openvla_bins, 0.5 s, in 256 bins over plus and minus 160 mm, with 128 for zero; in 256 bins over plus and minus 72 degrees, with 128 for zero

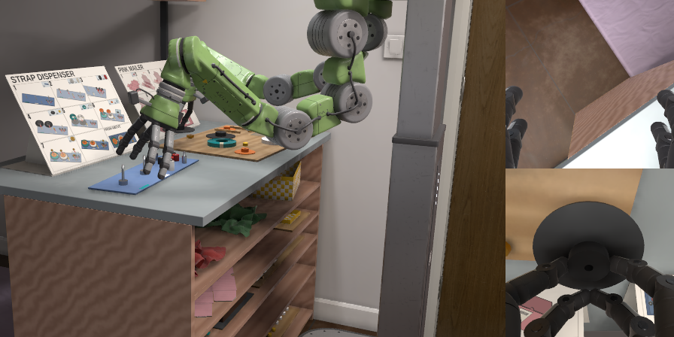R -271 -159 2098, -35 87 35, -36 22 -91, 34, tips 18 -26 146, 18 25 146, -18 5 146, -18 -5 145. L -247 -16 1332, -41 91 5, -56 -29 78, 126, tips 18 74 147, 18 -74 147, -18 -74 147, -18 74 147. Base. Camera 449, 3 -97 -24

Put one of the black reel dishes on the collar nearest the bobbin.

127 128 126 128 128 128 39 128 128 128 128 128 128 128 128 128 128 128 128 127 129 127 128 128 128 255 128 128 128 128 128 128 128 128 128 128 128 128 128 224 128
